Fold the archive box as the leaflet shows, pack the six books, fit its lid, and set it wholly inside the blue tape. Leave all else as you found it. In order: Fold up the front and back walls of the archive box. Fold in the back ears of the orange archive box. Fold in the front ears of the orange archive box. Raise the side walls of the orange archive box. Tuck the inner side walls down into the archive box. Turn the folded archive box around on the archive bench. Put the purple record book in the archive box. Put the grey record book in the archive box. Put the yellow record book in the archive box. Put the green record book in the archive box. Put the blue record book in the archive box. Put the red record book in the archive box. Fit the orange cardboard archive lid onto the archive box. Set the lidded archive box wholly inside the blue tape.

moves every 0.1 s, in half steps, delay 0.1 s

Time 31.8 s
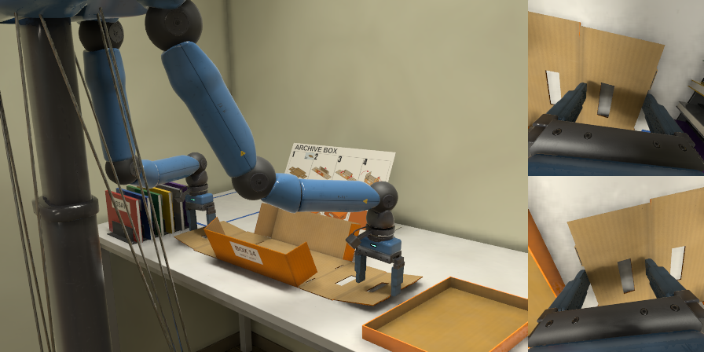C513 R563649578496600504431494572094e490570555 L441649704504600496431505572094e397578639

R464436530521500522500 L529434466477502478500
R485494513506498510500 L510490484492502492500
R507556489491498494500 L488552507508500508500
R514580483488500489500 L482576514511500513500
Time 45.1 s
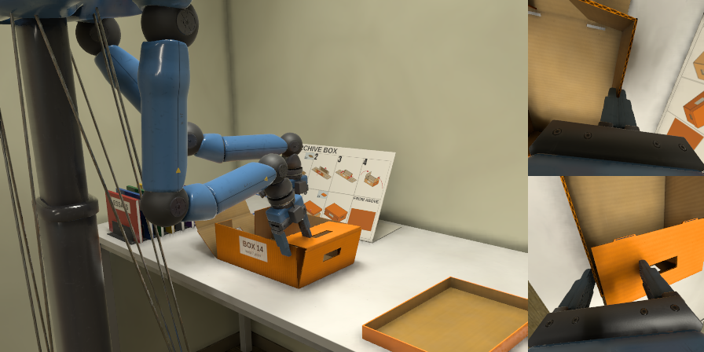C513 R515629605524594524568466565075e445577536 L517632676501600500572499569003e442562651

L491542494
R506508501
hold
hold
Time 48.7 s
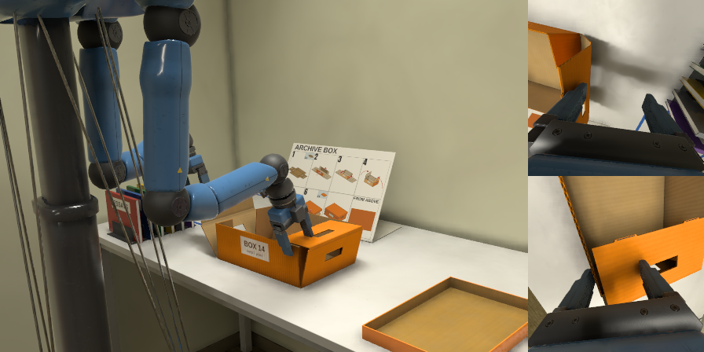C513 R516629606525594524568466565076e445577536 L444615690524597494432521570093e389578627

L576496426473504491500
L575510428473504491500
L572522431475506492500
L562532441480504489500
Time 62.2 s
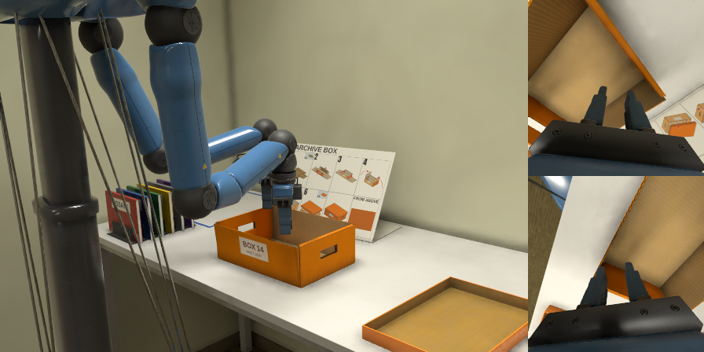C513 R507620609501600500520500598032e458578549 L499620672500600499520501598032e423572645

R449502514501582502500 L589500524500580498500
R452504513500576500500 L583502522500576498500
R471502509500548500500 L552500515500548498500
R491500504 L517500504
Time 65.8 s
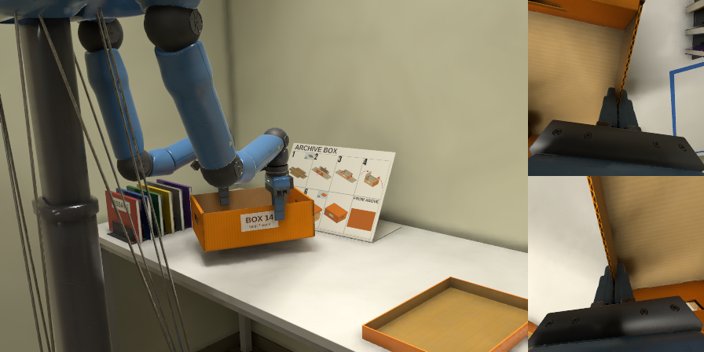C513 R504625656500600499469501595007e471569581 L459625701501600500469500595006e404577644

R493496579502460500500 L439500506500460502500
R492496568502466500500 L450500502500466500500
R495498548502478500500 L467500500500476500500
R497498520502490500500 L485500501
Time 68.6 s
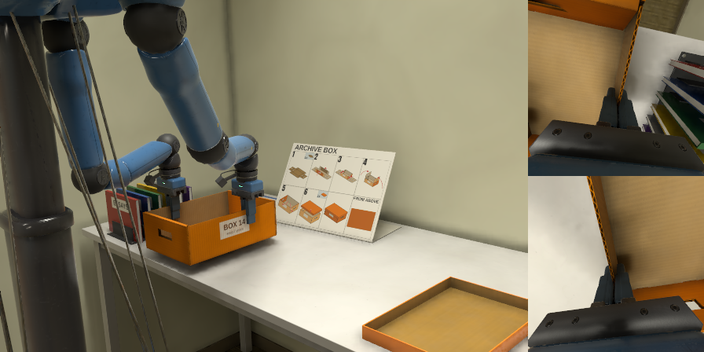C513 R482632664500600500432500573007e463555588 L421632686501600500432500574006e381578617

R501526504500500500523 L501526504500500500523
hold
L500504500
hold
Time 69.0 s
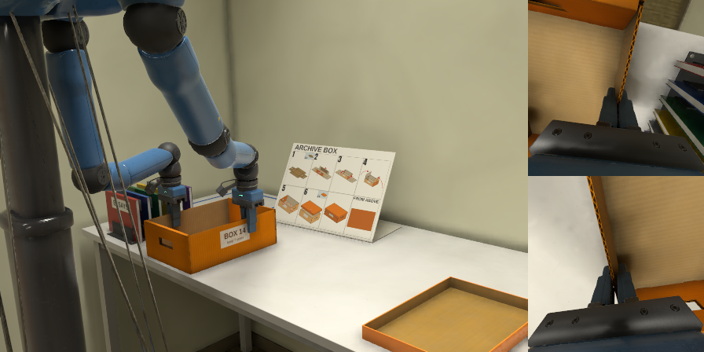C513 R482637665500600500432500573012e464552591 L421637686501600500432500573006e381578617

hold
hold
R500486500 L500480500
R500454500 L500434500
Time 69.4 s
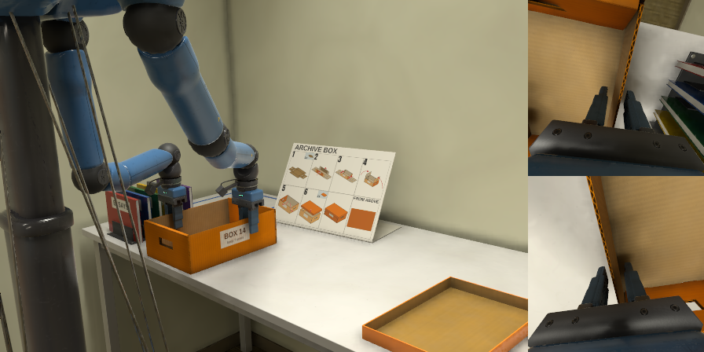C513 R482637664500600500432500573030e464552591 L421637686501600500432500574029e381578617

R501426496 L499402504500496500500
R500420490 L498404518500484498503
R503430478500500498500 L498428543500468498500
R508448459503500497500 L497458571500446498500
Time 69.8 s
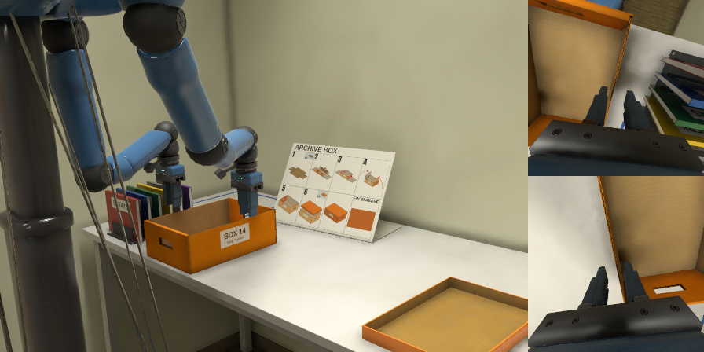C513 R482622663501600500432500573030e463556587 L421618689502600501426501567029e382577619

R513464439503500495500 L496480592501430496500
R516472428506500493500 L497490598503424495500
R515474421506500493500 L497490598501424494500
R514476419503500495500 L497490598502424492500
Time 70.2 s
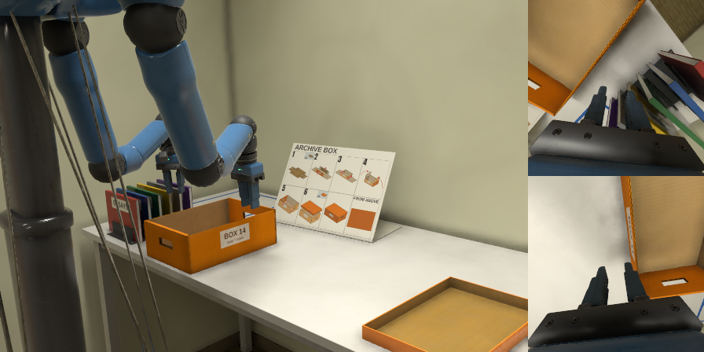C513 R485614650505600505432500574030e460566573 L421614709504600503402503522032e388574634

R514476419504500493500 L496488600502424492500
R515476421506500493500 L498490600500424492500
R515476421506500493500 L498490600500424492500
R515476421504500493500 L496490600500424490500
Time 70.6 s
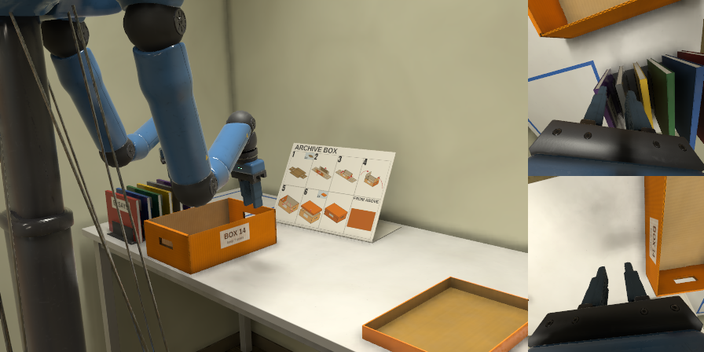C513 R487608633510599510432499574030e457573557 L421612731507600506407509464032e391567651

R513480431503500495500 L498492584500436492500
R507488463 L500494543501464496500
hold
hold
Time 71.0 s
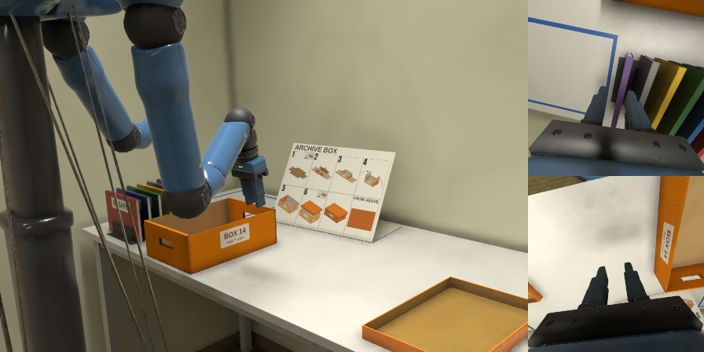C513 R489604622513598512432500573030e455576545 L421611745509599508427512432032e393559664

L500500500500502498500
hold
L500500500
R500500498 L490508506497500503500
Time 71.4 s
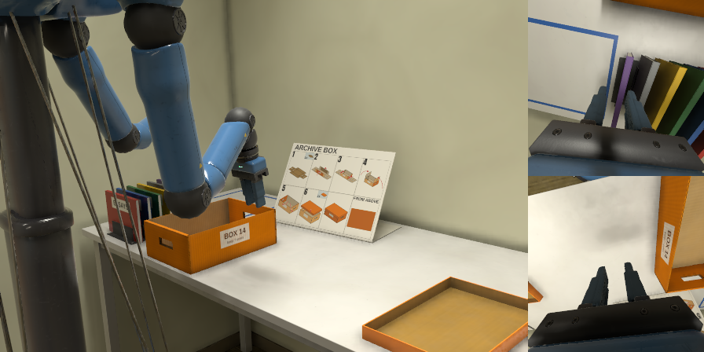C513 R489604622513599512432500573030e455576546 L421611745510599508427513433032e393559664

L468526523489500512500
L455542534486502515500
L462554530491502512500
L477556517497500505500
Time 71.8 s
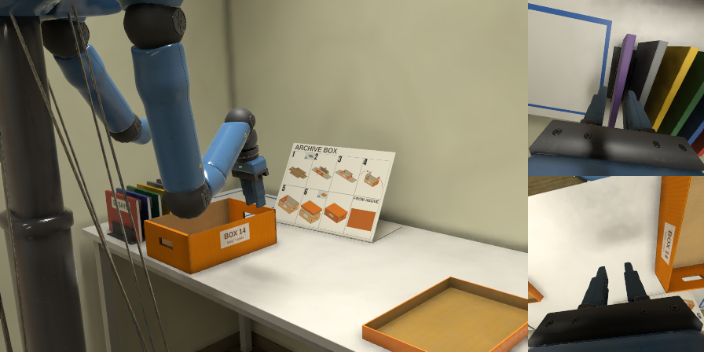C513 R489604621513599512432500573030e455576546 L414618750502600501426502433032e393553671

L490542506
L498524500500500500467
hold
hold
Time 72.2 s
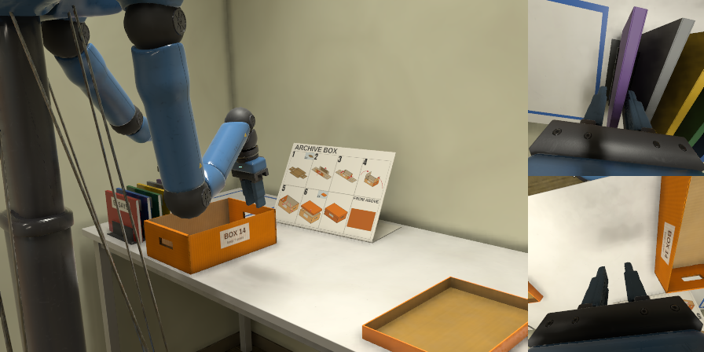C513 R489604622513599512432500573030e455576546 L412626752501600500426500433032e393548677

hold
hold
hold
L504486499502500499500
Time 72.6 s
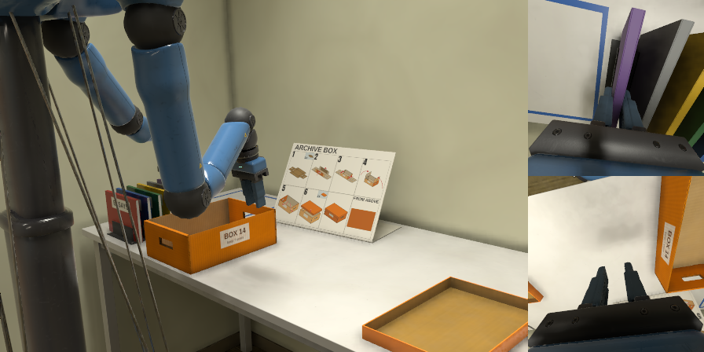C513 R489604621513599512432500573030e455576546 L412626752500600500426500433016e393548676

L513452491505500495500
L520420484508500494500
L532414477514500485500
L542424471523500475500
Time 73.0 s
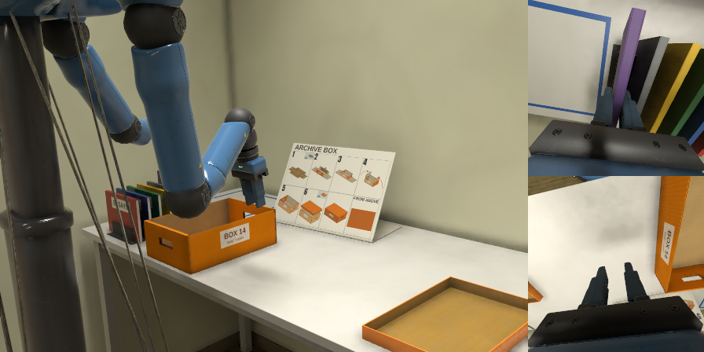C513 R489604622513599511432500573030e455576546 L414617750502600502426503432016e393554671

L550432463528500468500
L560438449536500463500
L567444434539500460500
L565462419528502468500
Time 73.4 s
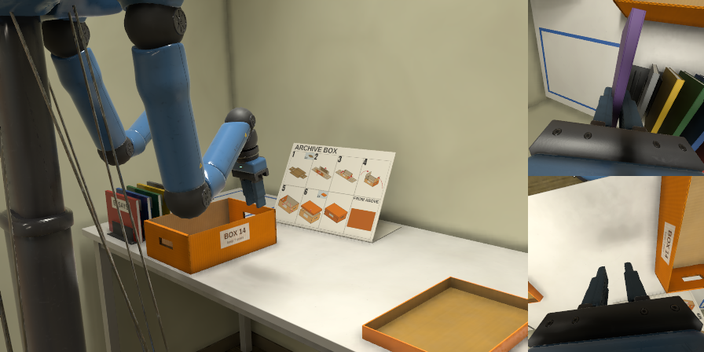C513 R489604622513599511432500573030e455576546 L425602742525594523431534436016e389566653

L561480408517502480500
L559494403512500486500
L557500401509500490500
L557502401508500492500
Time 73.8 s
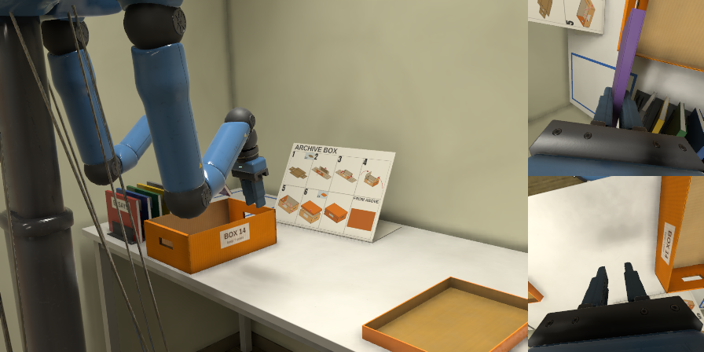C513 R489604621513599511432500573030e455576546 L439597719541583538439556444016e386575631

L555502400509500490500
L553502400507500489500
L554504398506502491500
L555504400508502492500
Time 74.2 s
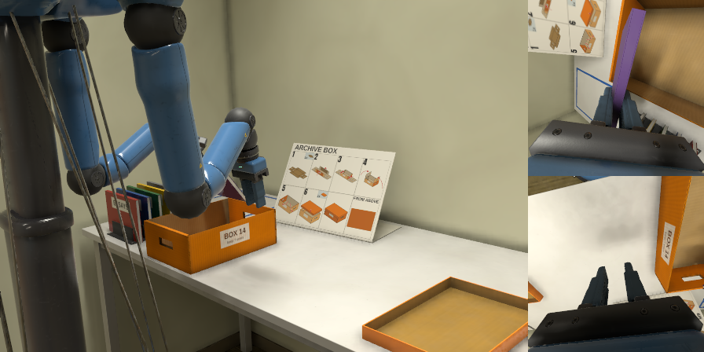C513 R489604621513599511432500573030e455576546 L450598700546578542443562447016e379578613

L548502413506500491500
L526500451
L507498487500502498500
hold
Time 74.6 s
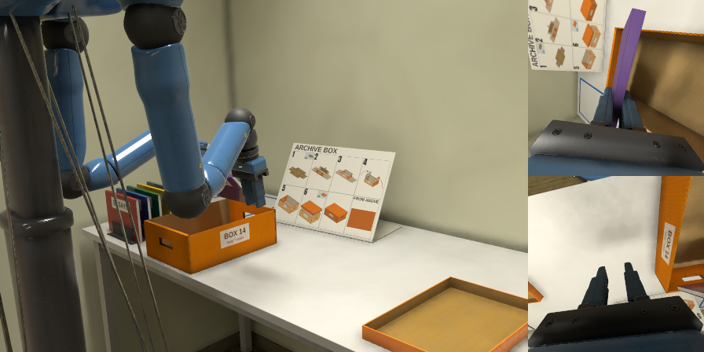C513 R489604621513599512432500573030e455576546 L459599682549574546446567450016e372578606

hold
hold
hold
L499498496
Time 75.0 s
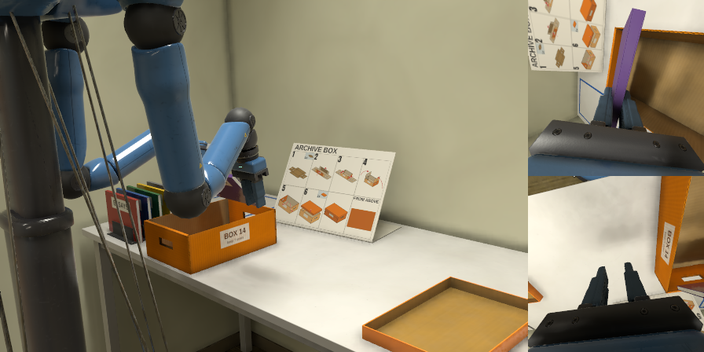C513 R489604622513599512432500573030e455576546 L459599683550574545445567450016e372578606

hold
hold
hold
L508536508
L515576514
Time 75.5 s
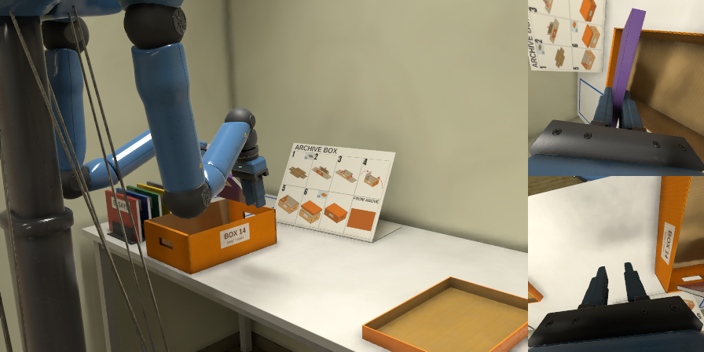C513 R489604621513599512432500573030e455576546 L459599682550574545445567450016e371578606

L517590516
L517590516
L517590516
L513586513
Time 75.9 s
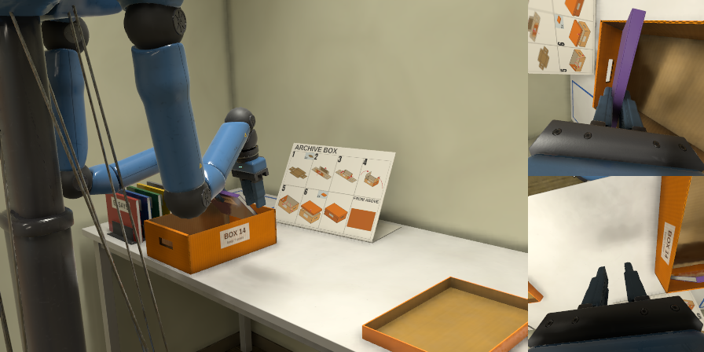C513 R489604621513599512432500573030e455576546 L462615685550574545445567450016e373578607

L508562508
L503534503500498500516
L502512500
hold
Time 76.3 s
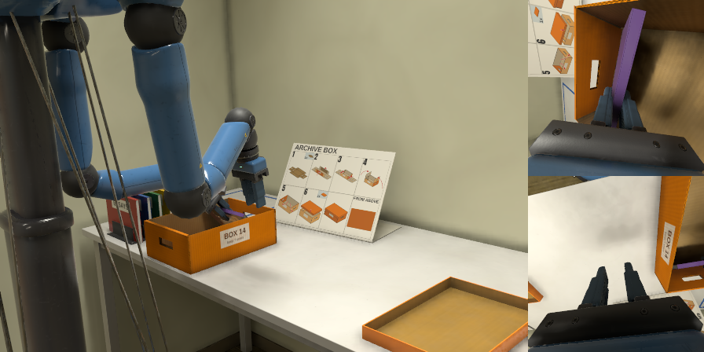C513 R489604622513599512432500573030e455576546 L465631688550574545445567450016e376578609

hold
L495504497
L480526481
L463550464
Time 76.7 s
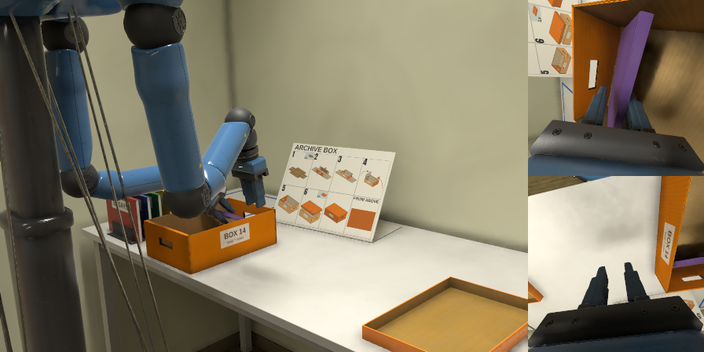C513 R489604621513599512432500573030e455576546 L465632688549574546446567450032e376578609

L458558461
L465554467
L475542475
L481530483
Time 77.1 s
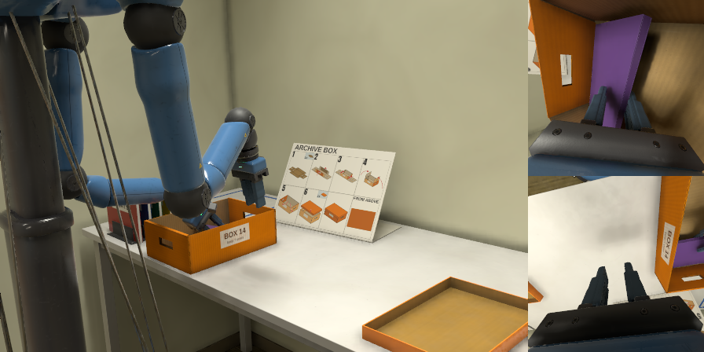C513 R489604621513599512432500573030e455576546 L457644680549574546446567450032e369577604

L480518481
L475496475
L473448475494500507500
L475402477486500515500
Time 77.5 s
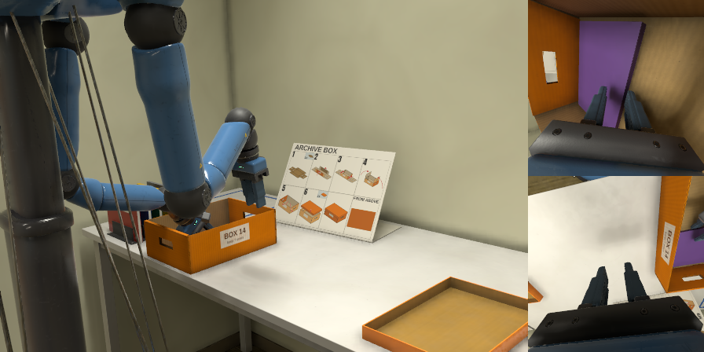C513 R489604622513599512432500573030e455576546 L452647676549574546446567450032e365577601

L478382480481502518500
L477386484481500518500
L473406508483500519500
L464428537484500517500
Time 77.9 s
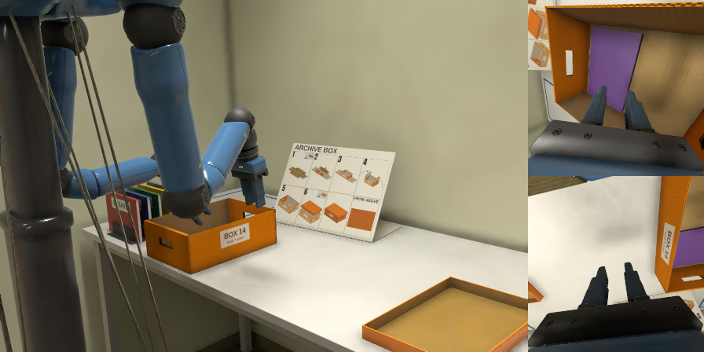C513 R489604621513599512432500573030e455576546 L446624671540584536438554443032e363576598

L456456572486500515500
L448480596486500515500
L444490610486500515500
L444492614488500514500
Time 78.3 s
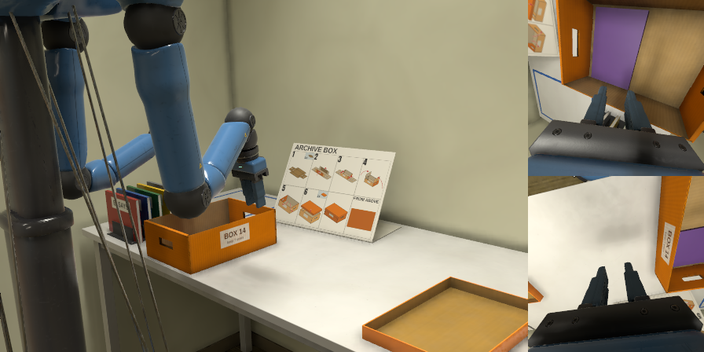C513 R489604621513599512432500573030e455576546 L439614682531591528433542439032e374578606

L444492614488500514500
L442492613488500516500
L442492613488500514500
L442490611488500514500
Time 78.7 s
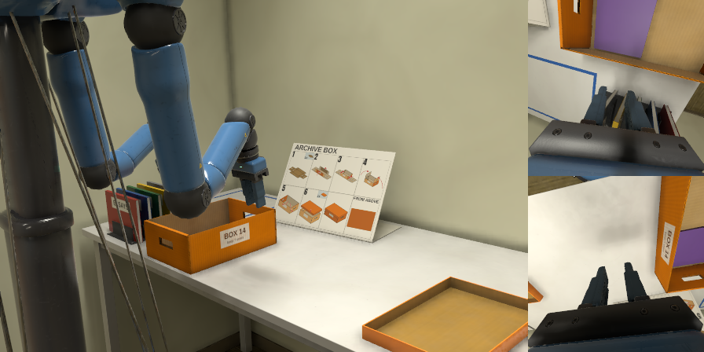C513 R489604621513599512432500573030e455576546 L426613710520596518429527435032e384576628

L442490611488500514500
L446490604488500514500
L466494564
R500500500 L489496522
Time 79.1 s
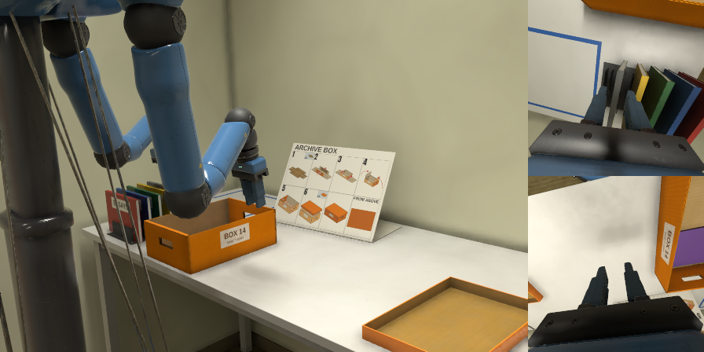C513 R489604621513599512432500573030e455576546 L414611734511599509427514433032e388567653

hold
hold
hold
hold
